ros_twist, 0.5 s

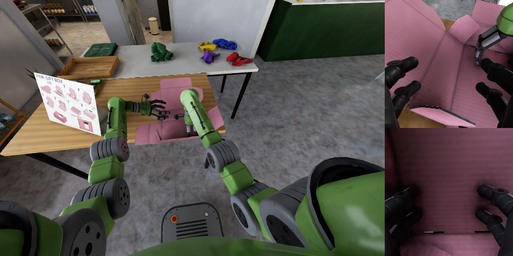R 581 -56 817, 0 0 -100, 100 3 0, 75, tips 18 -46 146, 18 45 146, -18 46 146, -18 -47 146. L 689 90 895, 19 -89 -42, -97 -24 8, 80, tips 19 48 147, 18 -48 146, -18 -48 147, -18 47 146. Base. Camera 108 -8 1472, 59 -7 -81, -12 -99 0

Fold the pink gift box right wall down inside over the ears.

right_twist: {linear: {x: -0.001, y: -0.001, z: -0.013}, angular: {x: 0.00, y: 0.00, z: 0.00}}
right_gripper: {position: 0.077}
right_thumb: {thumb_x: 0.000, thumb_y: 0.000, thumb_z: 0.000}
right_index: {index_x: 0.000, index_y: 0.002, index_z: 0.001}
right_middle: {middle_x: 0.000, middle_y: 0.001, middle_z: 0.002}
right_ring: {ring_x: 0.000, ring_y: 0.002, ring_z: 0.002}
left_twist: {linear: {x: -0.002, y: -0.012, z: -0.030}, angular: {x: 0.00, y: 0.00, z: 0.00}}
left_gripper: {position: 0.080}
left_thumb: {thumb_x: 0.000, thumb_y: 0.000, thumb_z: 0.000}
left_index: {index_x: 0.000, index_y: 0.000, index_z: 0.000}
left_middle: {middle_x: 0.000, middle_y: 0.000, middle_z: 0.000}
left_ring: {ring_x: 0.000, ring_y: 0.000, ring_z: 0.000}
cmd_vel: {linear: {x: 0.000, y: 0.000}, angular: {z: 0.000}}
